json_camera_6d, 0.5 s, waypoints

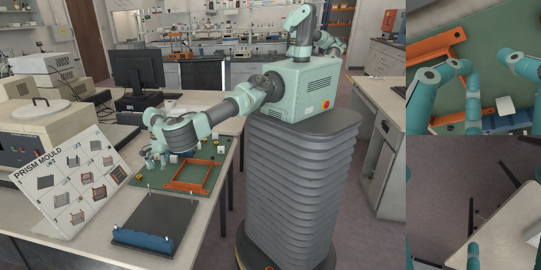R 508 -351 1358, 6 89 44, -97 -4 22, 142, tips 0 -82 147, 71 41 147, -71 41 147. L -183 141 1076, 5 89 46, -99 -1 12, 23, tips 0 39 146, 9 -5 147, -8 -5 146. Base. Camera 692, -6 -89 -44
{"right": {"position": [0.508, -0.351, 1.358], "rotation": [-0.219, 0.445, -0.868, -0.974, -0.044, 0.223], "gripper": 0.142, "thumb": [0.000, -0.082, 0.147], "index": [0.071, 0.041, 0.147], "middle": [-0.071, 0.041, 0.147]}, "left": {"position": [-0.183, 0.141, 1.076], "rotation": [-0.110, 0.459, -0.882, -0.993, -0.007, 0.120], "gripper": 0.023, "thumb": [0.000, 0.039, 0.146], "index": [0.009, -0.005, 0.147], "middle": [-0.008, -0.005, 0.146]}, "base": [0.000, 0.000, 0.000]}

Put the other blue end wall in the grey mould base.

{"right": {"position": [0.508, -0.351, 1.359], "rotation": [-0.219, 0.445, -0.868, -0.974, -0.044, 0.223], "gripper": 0.142, "thumb": [0.000, -0.082, 0.147], "index": [0.071, 0.041, 0.147], "middle": [-0.071, 0.041, 0.147]}, "left": {"position": [-0.170, 0.086, 1.197], "rotation": [0.557, 0.344, -0.756, -0.829, 0.287, -0.480], "gripper": 0.023, "thumb": [0.000, 0.040, 0.146], "index": [0.009, -0.005, 0.146], "middle": [-0.008, -0.005, 0.146]}, "base": [0.000, 0.000, 0.000]}
